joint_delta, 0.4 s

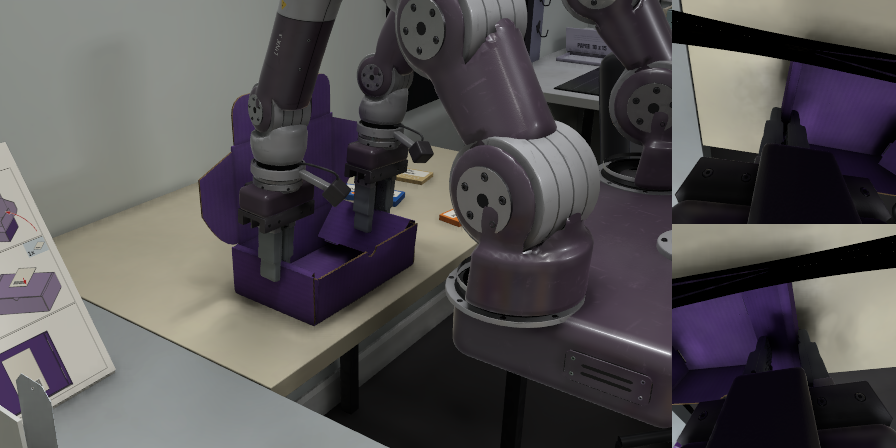R joints -12 30 15 109 11 23 4, 429 -93 63, 4 8 -100, -2 -100 -8, 35. L joints -12 32 12 110 -7 24 17, 436 120 64, 6 4 -100, -2 -100 -4, 9. Torso joints 646. Base. Camera -216 809 543, 57 -72 -40, -79 -62 -1

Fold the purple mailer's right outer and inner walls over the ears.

R392544486446114628945483 L497505502497492498511498 B500500500
